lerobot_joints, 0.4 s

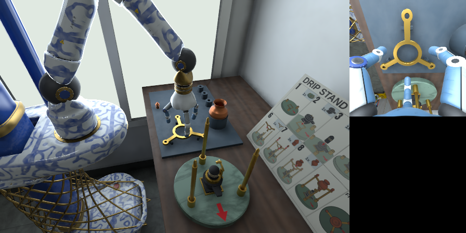R joints -26 26 -38 120 24 41 2, 445 -45 75, 1 0 -100, 87 -50 1, 99, tips 0 -58 146, 50 29 147, -50 28 147. Torso joints 497. Base. Camera 311 -585 574, 14 75 -64, 98 -19 -1
{"j1.pos": -25.6, "j2.pos": 25.9, "j3.pos": -38.0, "j4.pos": 120.2, "j5.pos": 24.2, "j6.pos": 41.1, "j7.pos": 1.6, "grip.pos": 70, "thumb_x.pos": 0.0, "thumb_y.pos": -57.7, "thumb_z.pos": 146.4, "index_x.pos": 50.1, "index_y.pos": 28.8, "index_z.pos": 146.8, "middle_x.pos": -50.0, "middle_y.pos": 28.5, "middle_z.pos": 146.5, "t1.pos": 497.0, "forward.pos": 0.0, "left.pos": 0.0, "turn_left.pos": 0.0}

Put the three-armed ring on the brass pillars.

{"j1.pos": -24.7, "j2.pos": 26.6, "j3.pos": -37.1, "j4.pos": 120.4, "j5.pos": 25.2, "j6.pos": 40.3, "j7.pos": 0.5, "grip.pos": 69, "thumb_x.pos": 0.0, "thumb_y.pos": -55.6, "thumb_z.pos": 146.4, "index_x.pos": 50.1, "index_y.pos": 28.6, "index_z.pos": 146.7, "middle_x.pos": -49.0, "middle_y.pos": 28.5, "middle_z.pos": 146.5, "t1.pos": 496.9, "forward.pos": 0.0, "left.pos": 0.0, "turn_left.pos": 0.0}
